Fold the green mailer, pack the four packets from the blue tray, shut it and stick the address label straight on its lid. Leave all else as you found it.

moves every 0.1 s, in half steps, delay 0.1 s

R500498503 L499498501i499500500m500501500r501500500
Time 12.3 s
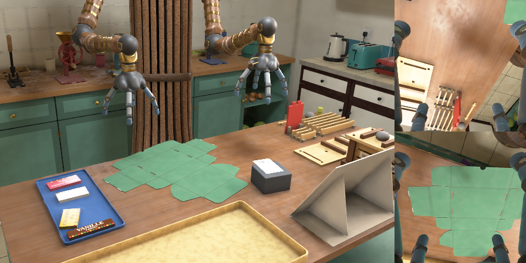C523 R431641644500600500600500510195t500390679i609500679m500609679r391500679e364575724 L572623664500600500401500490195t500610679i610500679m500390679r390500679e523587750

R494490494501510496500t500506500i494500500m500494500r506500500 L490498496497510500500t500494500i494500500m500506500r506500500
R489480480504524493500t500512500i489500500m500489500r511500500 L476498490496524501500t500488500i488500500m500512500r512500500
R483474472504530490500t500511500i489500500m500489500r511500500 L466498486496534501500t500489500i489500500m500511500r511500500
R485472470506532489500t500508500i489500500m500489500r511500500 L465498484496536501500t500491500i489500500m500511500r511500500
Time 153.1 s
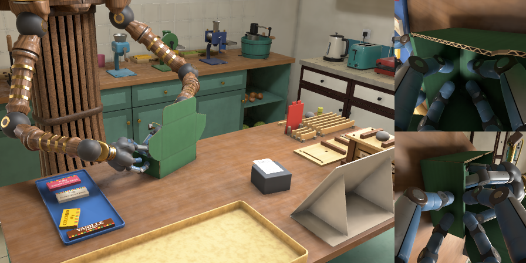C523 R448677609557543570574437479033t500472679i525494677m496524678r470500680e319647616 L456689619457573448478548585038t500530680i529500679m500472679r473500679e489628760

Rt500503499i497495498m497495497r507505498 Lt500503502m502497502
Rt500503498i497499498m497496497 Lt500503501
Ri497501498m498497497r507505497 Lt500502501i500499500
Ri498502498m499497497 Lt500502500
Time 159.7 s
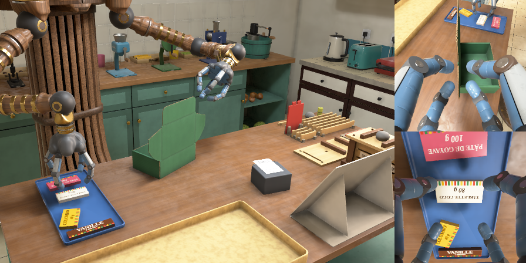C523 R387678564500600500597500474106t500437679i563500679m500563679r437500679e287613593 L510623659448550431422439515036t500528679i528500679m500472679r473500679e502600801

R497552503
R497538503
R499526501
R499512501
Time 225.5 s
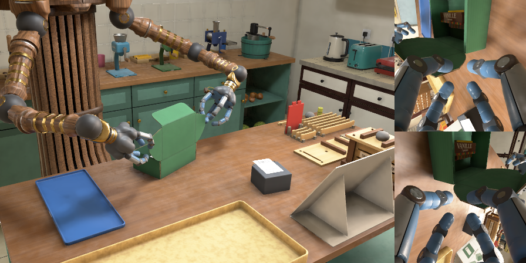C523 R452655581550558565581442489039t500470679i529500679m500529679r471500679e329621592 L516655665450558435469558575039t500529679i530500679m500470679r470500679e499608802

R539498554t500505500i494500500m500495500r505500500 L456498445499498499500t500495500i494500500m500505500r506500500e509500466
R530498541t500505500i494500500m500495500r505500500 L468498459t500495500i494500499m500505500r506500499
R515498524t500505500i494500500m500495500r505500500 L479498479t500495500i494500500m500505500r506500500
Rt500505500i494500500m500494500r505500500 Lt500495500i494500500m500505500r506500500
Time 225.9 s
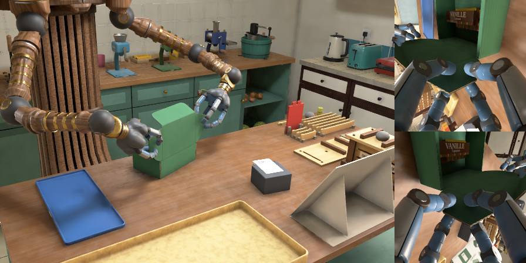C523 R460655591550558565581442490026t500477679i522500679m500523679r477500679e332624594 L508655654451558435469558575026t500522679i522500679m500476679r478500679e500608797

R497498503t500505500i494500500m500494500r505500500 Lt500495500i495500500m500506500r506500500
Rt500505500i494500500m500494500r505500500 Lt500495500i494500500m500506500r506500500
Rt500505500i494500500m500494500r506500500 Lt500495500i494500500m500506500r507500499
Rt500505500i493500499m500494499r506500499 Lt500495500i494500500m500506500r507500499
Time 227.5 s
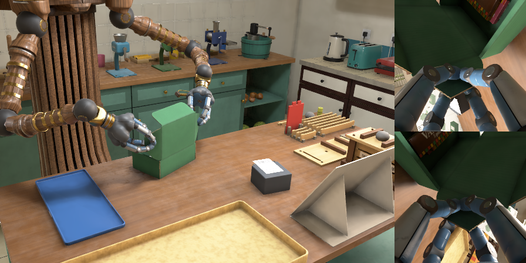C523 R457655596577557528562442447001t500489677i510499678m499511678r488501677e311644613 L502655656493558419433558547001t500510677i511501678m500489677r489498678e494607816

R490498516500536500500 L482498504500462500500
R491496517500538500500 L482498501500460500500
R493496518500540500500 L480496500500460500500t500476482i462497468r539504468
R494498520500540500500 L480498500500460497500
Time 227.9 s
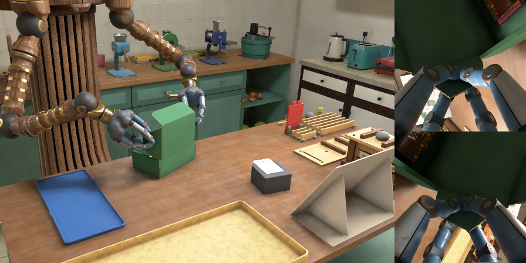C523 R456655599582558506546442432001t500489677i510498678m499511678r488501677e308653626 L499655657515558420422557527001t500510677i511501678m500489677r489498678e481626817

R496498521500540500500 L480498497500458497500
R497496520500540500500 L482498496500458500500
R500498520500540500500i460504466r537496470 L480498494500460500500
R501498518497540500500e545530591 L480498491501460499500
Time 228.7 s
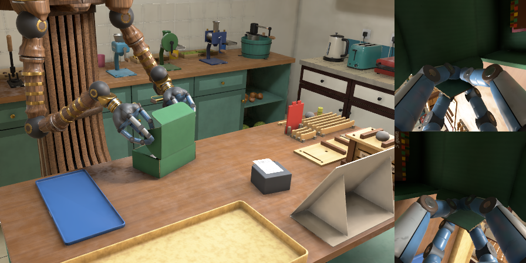C523 R456655605574558466507443418001t500489677i510498678m500510678r488501677e321668663 L493655655553558438420558485001t500510677i511501678m500489677r489499678e452657794

hold
Li462495468r539506468
Rt500523483i462503468m501465471r536497472 Lt500477483i463497470m501535472r538504469
R497500497500492500500t500512493i480503487m501482488r519497488 L503500503501508499500t500488493i481497488m500518489r520504488
R497500492500476500500t500499500i499500500m500499500r501500500 L508500503501524499500t500501500i499500500m500501500r501500500
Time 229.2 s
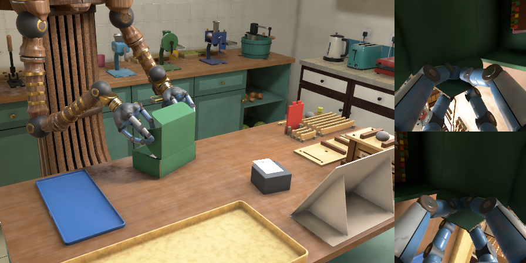C523 R456655605573558464506442419001t500489677i510498678m500510678r488501677e322669665 L493655655554558438420558484001t500510677i511501678m500489677r489499678e451658792

R496498487500464500500i501500500m500501500r499500500 L513498504500534500500i501500500m500499500r499500500e562450562
R494498486500462500500t500499499i501500499m500501499r499500499 L513498507499538501500t500501499i501500499m500499499r499500499e571438568
R492498486501462499500t500499499i502500499m501501499r499500499 L510500510499540501500t500501499i502500499m501499499r499501499
R490498487501460499500t500498499i503500499m501502499r498499499 L510498513499542501500t500502499i503500499m501498499r498501499
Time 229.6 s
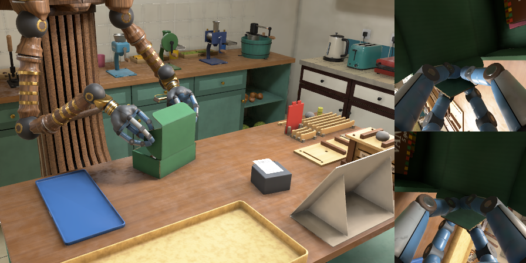C523 R456655603579558480523442422007t500487678i513498679m499513679r486502678e315664649 L495655655540558429419558501007t500513678i513501678m499486679r486498679e462649804

R486498486501460499500t500491501i511501500m501510500r490499500 L511498517499542501500t500509501i510499501m501491500r490502500
R483498483501460499500t500485502i516501501m501519500r483498500 L513498521499540501500t500515502i516499501m501484501r482502500
R476498479500460500500t500481502i519501501m501520501r476498500 L511496528500540500500t500519501i519499501m500481501r475502499e566402553
R468498476500460500500t500481501i519501501m500519501r480499501 L513496535500540500500t500519501i520499501m500481501r479501501e554406548
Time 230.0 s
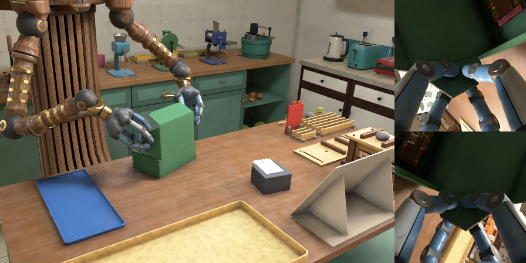C523 R453655600581558504544442431025t500478678i522499678m500522678r477501678e307656632 L497655658518558420422558524024t500522678i521501678m500478678r478499678e476632817

R458498474501462499500t500486500i515501500m500514501 L513496547499538501500t500514500i515500500m500485500e549398550
R446498477501464499500 L513496558499536501500t500508500e532414550
R448498479501464499500 L511496557499536501500m500496500r499500500e514446534
R466498477501464499500 L514496540499536501500e514468509
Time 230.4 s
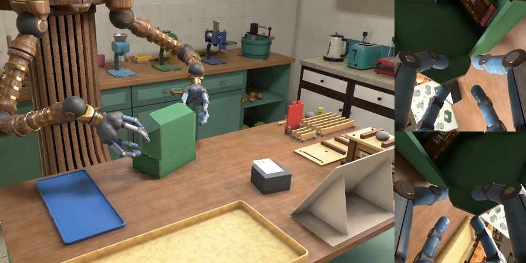C523 R445655596577558526561442446064t500458679i541500679m500541679r458500679e300647620 L499656668496558419432558545063t500541679i541500678m500459678r457500679e484613828

R485502473501462499500 L523498520499538501500
R500506469503462500500 L530502504497538503500
R511506466503462497500 L535502496496538504500
R518504465503462497500 L538504490494538503500
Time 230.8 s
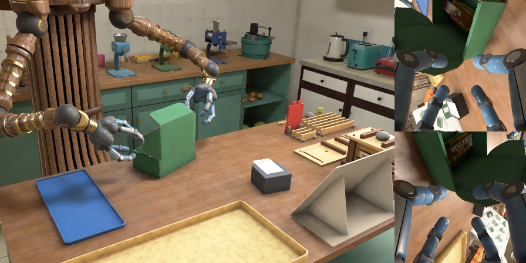C523 R440656591568557547573442464066t500457679i542500679m500543679r457500679e304638608 L503656673474557422446558561065t500542678i542500678m500458678r458500679e487610826

R526504463503464497500e582438438 L541504482494538503500
R544504459503470497500e601434442 L551502466496532501500
R558504465501478496500e606440456 L548502452497522500500
R558502490 L524500445499512501500
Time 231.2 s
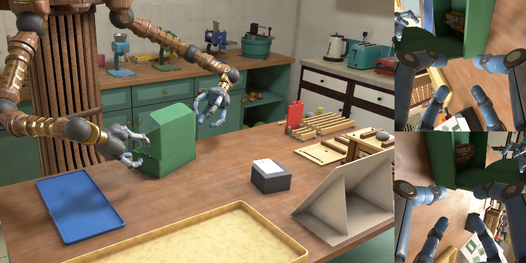C523 R447657583554553565579441483066t500457679i543500679m500543679r457500679e321625595 L512657669452553430463560571065t500542678i542500678m500458678r458500679e494612809

R542498511499498501500 L502498453
R520496514 L493496476500498497500
hold
R497498503499502499500
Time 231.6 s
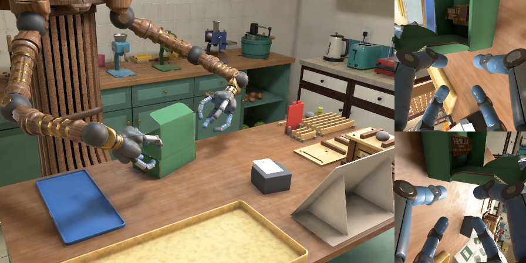C523 R457657583551553568579441487066t500457679i543500679m500543679r457500679e333620592 L515658660448553433467560573065t500542678i542500678m500458678r458500679e498611797

hold
hold
hold
R497500500 L497498500
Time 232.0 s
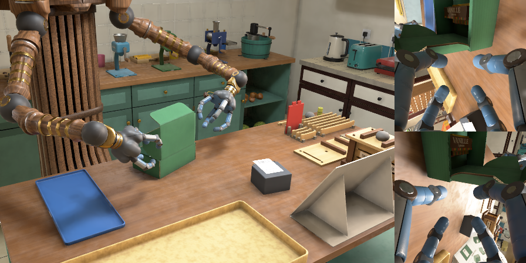C523 R457657582551553567579440487066t500457679i543500679m500543679r457500679e333621592 L515658660449553433467560573065t500542678i542500678m500458678r458500679e498611797

L497496500
hold
hold
hold
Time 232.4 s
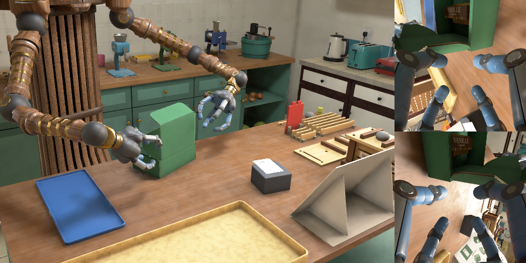C523 R457658582551553567579440487066t500457679i543500679m500543679r457500679e333621592 L515657660449553433467560573065t500542678i542500678m500458678r458500679e498611797

R504498524497500497500t500504500i496500500m500496500r503500500 L480498489497500497500t500497500i497500500m500503500r503500500e500502494
R508498545494500494500t500505500i495500500m500495500r504500500 L462498479494500494500t500496500i496500500m500504500r504500500e497506497
R504500547t500505500i495500500m500495500r504500500 L458498483t500496500m500504500r504500500
R498498535499500496500t500505500i495500500m500495500r505500500 L465500493497500497500t500496500i496500500m500504500r504500500
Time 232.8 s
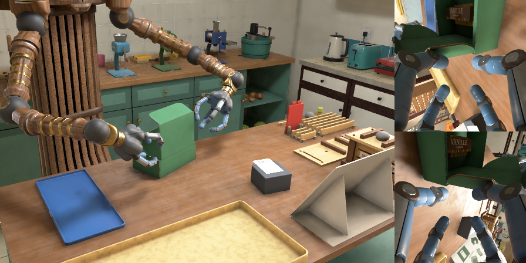C523 R458658588553554566578438489058t500461679i538500679m500539679r460500679e331623594 L510657657450553431468562571059t500539678i539500678m500460679r460500679e498611798

R498502533t500505500i496500500m500495500r505500500 L467502493t500496500i496500500m500504500r504500500
R500502531t500505500i496500500m500495500r505500500 L469502489500500500500t500496500m500504500r504500500
R504500530t500505500i496500500m500495500r505500500 L472500489t500496500i497500500m500504500r504500500
R508500528t500505500i496500501m500495500r505500500 L472500486t500496500i497500501m500504500r504500500
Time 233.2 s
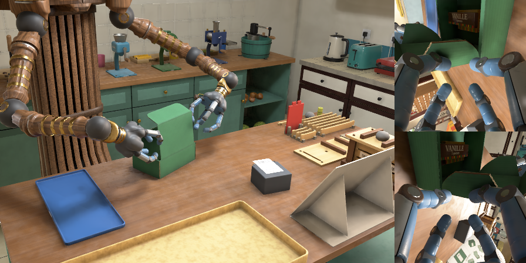C523 R458658596553553566577437489045t500468679i532500678m500533679r466500679e328628597 L503658654450553431469563571048t500534678i533501678m500465679r465500679e496613799

R511500528t500505500i497500501m500494500r505500500e507502501 L475500480t500496500m500504500r504500500e506498483
R514502528t500505500i498500501m500494500r505500500 L477502477t500496500i499499501m500504500r505500500
R518502527t500505500i499501502m500494500r505500500 L479502476t500496500i499499501m500504500r505500500
R524502527t500505500i500501502m500494499r505500500 L480502472t500496500i500499502m500505500r505500500
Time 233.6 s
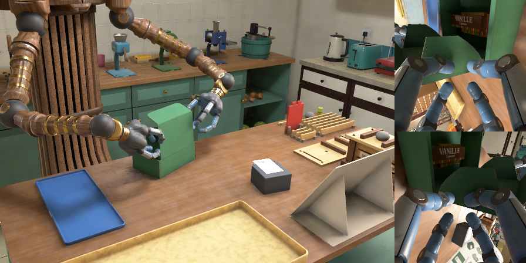C523 R461658601553553566577437489032t500475679i521499676m500526679r472500679e329629598 L499658650450553431469563571038t500528678i525501676m500470679r471500679e497614796

R525502526t500505500i502501503m500494499r505500500 L483502472t500496500i501499503m500505500r505500500
R524502524t500505500i502502503m501500500r505500500 L485500473t500496500i501498503m500505500r505500500
R523500523t500505500i500503503r505500500 L486500475t500496500i499498502m500499500r505500500
R520500520t500505500i498503502r501500500 L486500475t500496500i497498501r500500499e507494473
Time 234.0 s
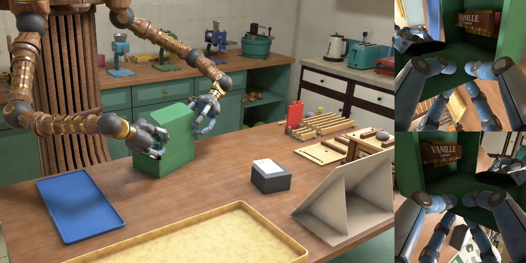C523 R466659604553553566577437489024t500480679i521497678m499524679r476500679e332629599 L497659645450553431469563571030t500524678i525502678m499474679r475500679e498614792

R517500517500502500500t500505500i496503501 L487500479t500496501i496498501r499500500
R514500514t500505500i500502500 L492500483t500496500i495498500
R513500513t500502499i496501498m501495498r506500498 L492500486t500495500i500498500
R510502510t500504497i491501495m501488495r513500495 L494500489t500495500
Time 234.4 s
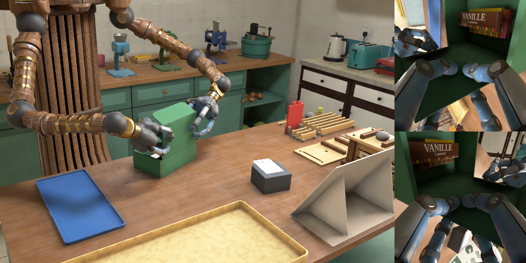C523 R470659607553553566577437488020t500485679i519499679m499526679r476500679e334629599 L494659640450553431469563571027t500519679i521502679m499472679r474500679e499613789

R504504507t500508494i486500492m501483491r517500491 L496502493t500500499i498498499m501501499r502500499
R503504506e507494496 L497504497t500497498i492499497m501507498r507500497
Rt500508496i493500497m501491496r510499495 Lt500494496i486500494m500512495r513500494
Ri493500497 Li490500495m500509496r510500495
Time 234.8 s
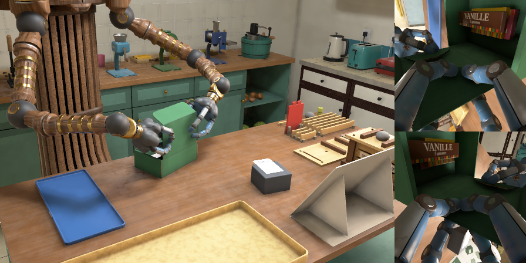C523 R471660608553553566577437488010t500488677i513499675m499518676r484502676e335629599 L494660639450553431469563571021t500516678i518500678m500475678r477499678e498614787

Rr509497496 Li494499497r508501497
Rt500507496 Lm501504498
hold
Lr506502497
Li497499498
Ri493499496r510496495 L497496503i497499499
Lr506503497
hold
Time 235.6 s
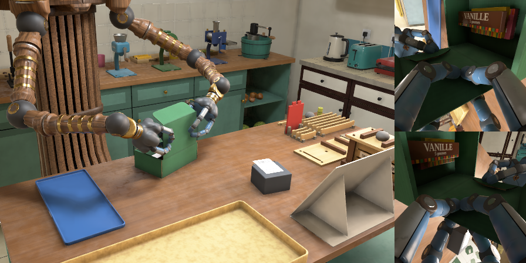C523 R471660608553553566577437488010t500488677i513499676m499518676r484502677e335629599 L494660639450553431469563571015t500514677i514501676m499479676r480499677e498614787

hold
R497500500t500504498i497500498m501496498r505498497 Lt500498499i498499499m500502499r503501498
R496500499t500501500i499500500m500499500r501500500 L500496503t500499500i500499500m500499500r500499500
R492496494t500499500i501500500m500501500r499500500 L503494508t500501500i501500500r499500500
R484494490t500498500i502500500m500501500r498499500 L506492517t500502500i502500500m501498500r499500500
R477490483t500498499i502500499m500502499r498499499 L510490524t500503500i503500500m501498500r498501500
R473488479t500498499i502500499m501502499r498499499 L513490530t500503500i503499500m501498500r498501500
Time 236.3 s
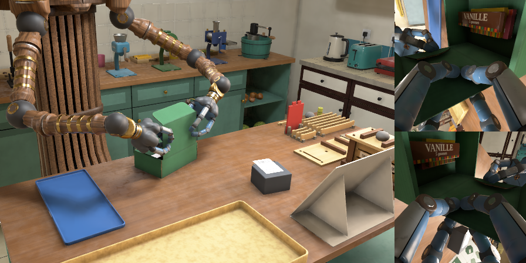C523 R470660607553553566577437488014t500486678i515498677m498520677r482503678e334629599 L495659641450553431468563571019t500515677i516502677m499477677r478498678e498614789

R470488473t500488500i510502500m501510500r491498500 L518490535t500512501i512498500m501490501r491502500e501492518
R468490470t500483502i519503502m502518501r483497501 L523490540t500517501i520498500m501481501r483502500
R463490463t500480502i526503502m502526501r479498502 L525488545t500521501i527497500m501476501r475502500
R459488459t500483501i519501502m501519501r483499501 L528490548t500515501i526498500m500485501r484500501
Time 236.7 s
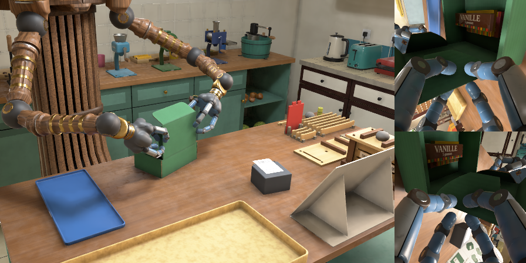C523 R464657601554553566577437488035t500475678i525499677m499530677r473501677e330628598 L499657648450553431469563571041t500527678i528501677m500467678r469500678e498613795

R455486452t500489500i510500501m500508501r491500501e483480483 L534488554i511499501m500495501r495500501e499492527
R452482449500498500500m500499501 L538486561t500503500i499501501m500502500r502500500e500488531
R469468460494486494500t500498500m500496500 L544490564i494501501m500504500r503500500e497490528
R487454476487476490500 L542496560m500504500e496494521
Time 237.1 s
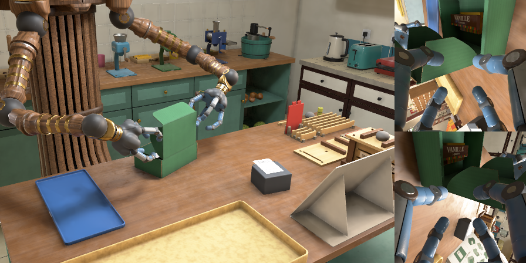C523 R455655591554553566577437488068t500458679i543500679m500546679r457500679e325626595 L507655660450553431468563571069t500542679i548499678m500453679r455500679e497611803

R501448487484472487500m500498500 L528498537
R503450492484472487500
R501452493486470486500
R501456496486470486500
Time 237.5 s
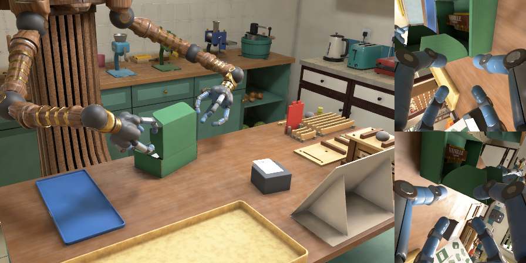C523 R453645587545555570571430510066t500458679i543500679m500543679r457500679e331617590 L513654668450553431468563571066t500542679i543500679m500457679r457500679e495611807

R504460501484472487500
R507464504484472487500
R510468510486472486500
R510468513486472486500e540464489
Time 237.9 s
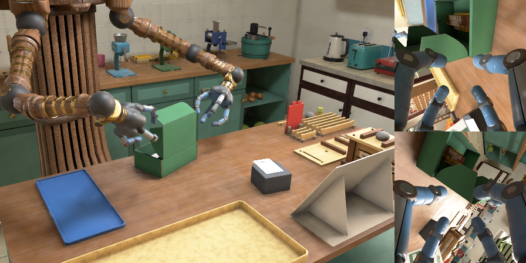C523 R454635587534560573556425535065t500458679i543500679m500543679r457500679e340607586 L513654668450553431469563571065t500542679i543500679m500457679r457500679e496610807

R513470516484472487500e541462490
R514472517484472487500e544464493
R515474521486472486500e544468496
R517474523486472486500
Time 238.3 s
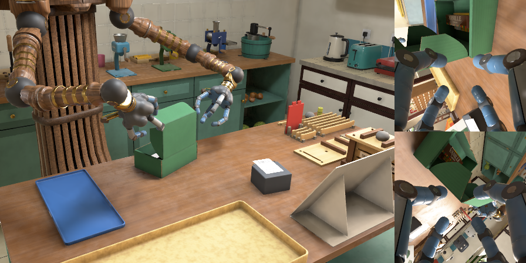C523 R457630590525565572539425554065t500458679i543500679m500543679r457500679e347600584 L513654668450553431469563571065t500542679i543500679m500457679r457500679e496610807

R520474526486472486500
R521474530484472487500
R525476534484472487500
R531474540486472486500
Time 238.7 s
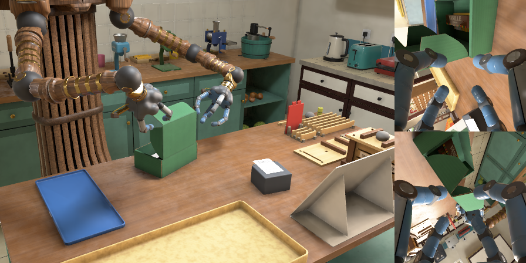C523 R461625595518570570520428567065t500458679i543500679m500543679r457500679e353596584 L513654668450553431469563571065t500542679i543500679m500457679r457500679e496610807

R537476551487474487500e551472509
R544480561487476487500e554474511
R552494569492484491500e557488520
R554508571496494496500e555500524
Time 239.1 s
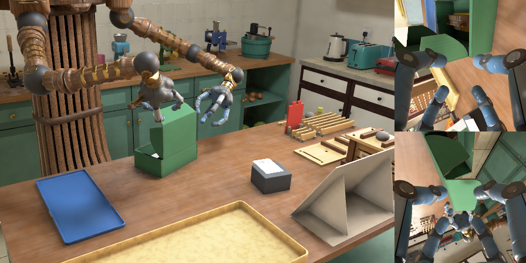C523 R470621605511575565499435576065t500458679i543500679m500543679r457500679e363591586 L513654668450553431469563571065t500542679i543500679m500457679r457500679e496611807

R545520562e544510524
R534524551e534510520
R523520534
R514512523
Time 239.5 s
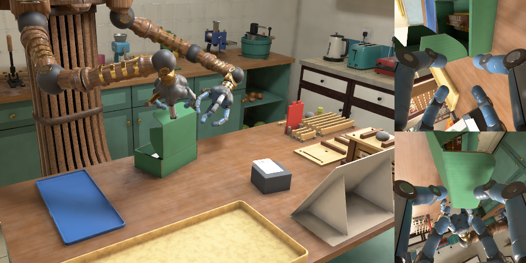C523 R481625620510576564495436577065t500458679i543500679m500543679r457500679e373592591 L513655668450553431468563571065t500542679i543500679m500457679r457500679e496611807

R506506511
hold
hold
hold
hold
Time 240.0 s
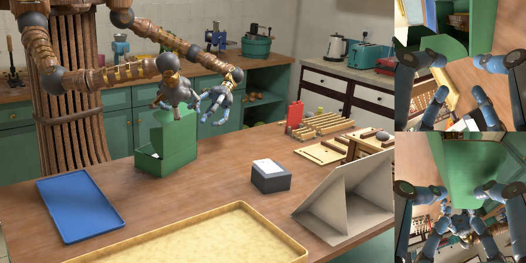C523 R483626622511576564496436577065t500458679i543500679m500543679r457500679e373593592 L513654668450553431469563571065t500542679i543500679m500457679r457500679e496611807

hold
R494496500
R493496501
R494498500 L496498499
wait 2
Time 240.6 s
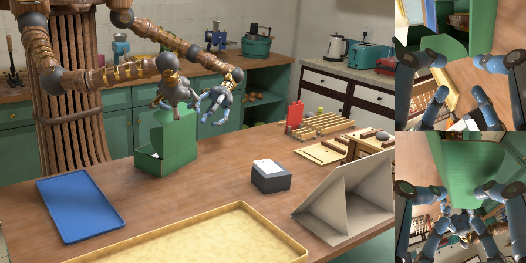C523 R483626622511576564496436577065t500458679i543500679m500543679r457500679e373593592 L513654668450553431469563571065t500542679i543500679m500457679r457500679e496611807

R501516507500498500500 L501494521499506484500t500497500i498500500m500502500r502500500
R504536513 L506490542496514470500t500492500i492500500m500508500r508500500
R493542518496500496500 L508488551494516466500t500488500i489500500m500512500r512500500
R479538521492500489500 L508488548494516466500t500488500i489500500m500512500r512500500e497480534
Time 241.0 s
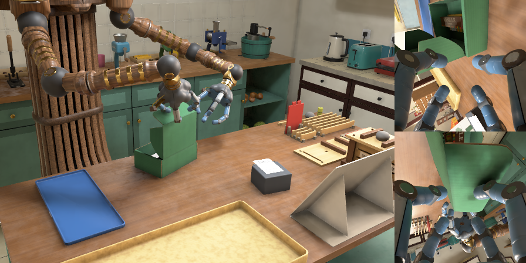C523 R483631624510576564495436577065t500458679i542501679m500543679r457500679e373597593 L514654674454558433483568571056t500537679i539500679m500461679r461500679e495608813

R467532521489500483500 L506488542494516466500t500493500i488500500m500512500r512500500e497480531
R466526523485500479500i501497501 L506490534494516466500t500495500i495500500m500505500r505500500e499480527
R467522521482500476500 L504494521497514466500t500497500i495500500m500505500r505500500
R467522524480500474500i503495501e435538494 L503496511499512465500t500497499i497500498m500504498r504500498
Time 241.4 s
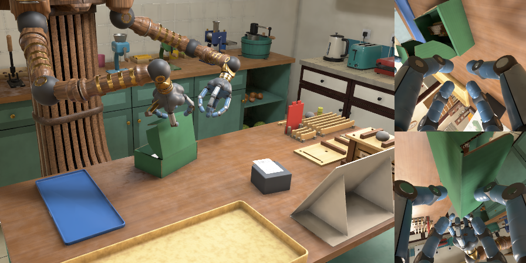C523 R478637628519580557488444582065t500458679i541503678m500543679r457500679e363604591 L516652682461565435506572569035t500527679i528500679m500473679r473500679e493605820

R467518524482500473500 L500498500499514465500t500494497i491500496m500509496r509500496
R466516525483500474500i503495502 L501498490499514465500t500499500i499500500m500501500r501500500
R465518524482500476500i503495502 L504496484497512466500t500497499i496500499m500504499r504500499
R465518524482500476500i504495502 L506496480497512466500t500495498i492500497m500508497r508500497
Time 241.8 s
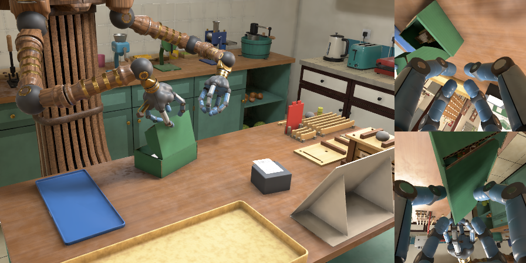C523 R472641633534582546479459589066t500457679i541501678m500543679r457500679e348613591 L517652682473573437532568566024t500522677i522500677m500479677r479500677e494601822

R466520525482500476500 L507498476496514465500t500502501i502500501m500497501r497500501
R467522524482500476500 L509500475496514465500
R467526521483498474500e436546524 L510500473496514465500i506500503m500493503r493500503e514486483
R469528520483498474500i502496500 L511500472496514465500
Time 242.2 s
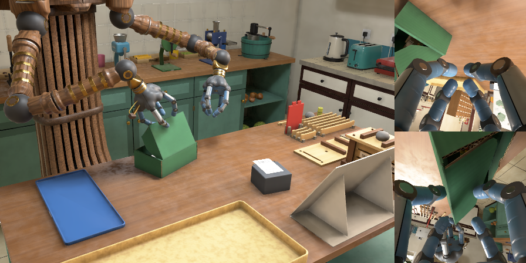C523 R466645637549580534474476593066t500457679i543500680m500543679r457500679e335623594 L520652677486577438555558560025t500523678i522500677m500478677r478500677e496599820

R472530520482500476500 L513500470496514465500
R473530518482500476500 L513500470496514465500
R474532517482500476500 L514500469496514465500
R476534515482500476500 L513502468494514466500
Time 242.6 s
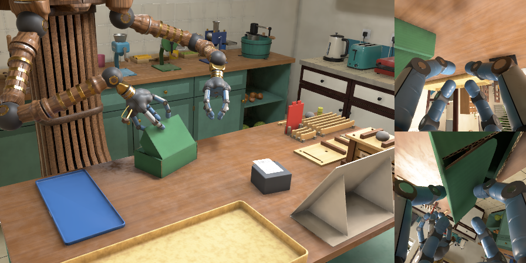C523 R461651641563574524470494595066t500457679i544499679m500543679r457500679e320634602 L524653671500577436575542550029t500525679i524500679m500476679r475500679e498597817

R482528513484500482500i500498500 L514502466494514466500
R486520508490500487500t500501500 L517502466496514465500
R493512504496500493500 L517502466496514465500
L516504465494514466500e507504476
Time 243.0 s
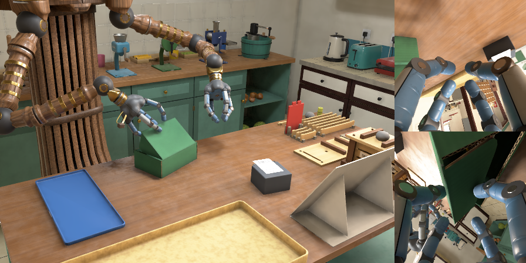C523 R457657644573566517470509595067t500456679i544499679m500543679r457500679e309642611 L529653663512573433589522540029t500525679i524500679m500476679r475500679e500597813

Ri499498499 L518504465494514466500e506506477
Ri498498499 L520504463494514466500
Rt500502499 L520506463494516466500
L520504463494516466500
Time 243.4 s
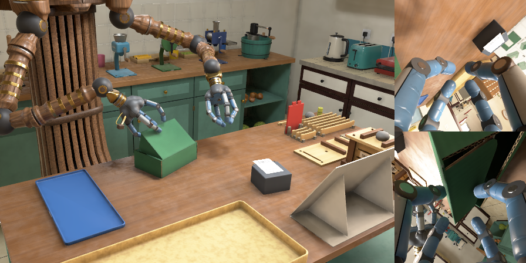C523 R457658644574565516471510595066t500457679i544499679m500543679r457500679e308642612 L533654655521567429596499528029t500525679i524500679m500476679r475500679e501598808

Ri497498500 L523504460494514466500
L524506459494514466500
L526508458494514466500
R499500501499500499500i497499499 L527508456493516465500
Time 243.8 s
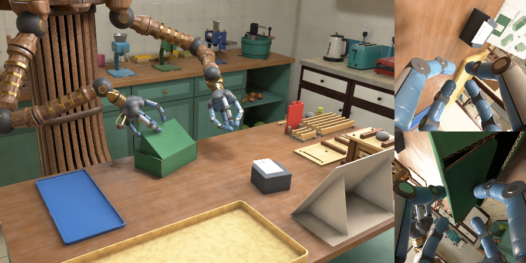C523 R457658644574566516471510595066t500457679i544500679m500543679r457500679e308642612 L539656646528558423596475516029t500525679i524500679m500476679r475500679e502601802

Ri496499499 L528510455493516465500
L533512453494514466500
R497498500 L537514446494514466500
L543520444494514466500
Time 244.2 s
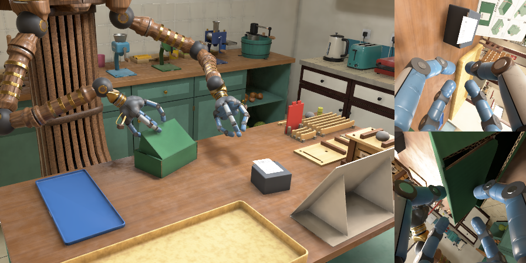C523 R457658644574565516471510595066t500457679i543500679m500543679r457500679e308642612 L547658634532546417586449505029t500525679i525500679m500476679r475500679e502605791

Rt500502500 L552532448496512473500
Ri497497499 L558540459496508482500
L551544489497504489500
R499500501 L538544516
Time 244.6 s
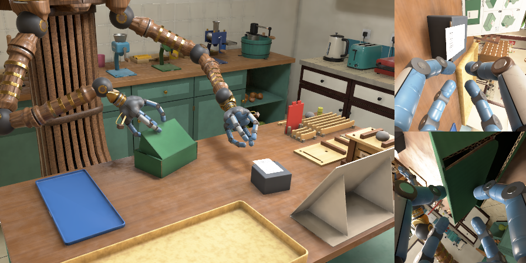C523 R457658644574565516471510595066t500457679i543501679m500543679r457500679e308642612 L559666623532538413576435499029t500525679i524500679m500476679r475500679e503606778

L527534524
L517522517
L508512509
Ri498496500
